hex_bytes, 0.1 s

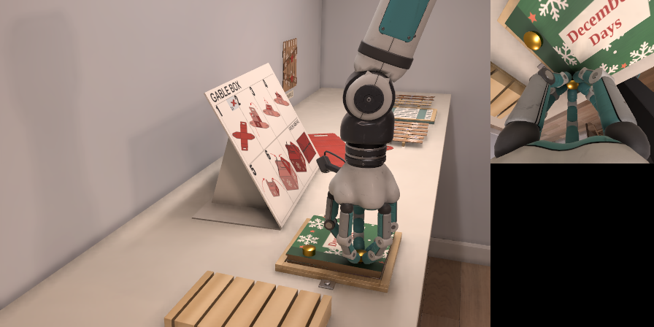R 175 394 713, 1 100 0, 91 -1 -42, 17, tips 0 -16 146, 16 -5 146, 10 13 146, -10 13 146, -15 -5 146. Camera 1244, -1 32 95, 100 2 0

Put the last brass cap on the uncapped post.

803807820800800800FC9800800800800800800800800800800800800800800800
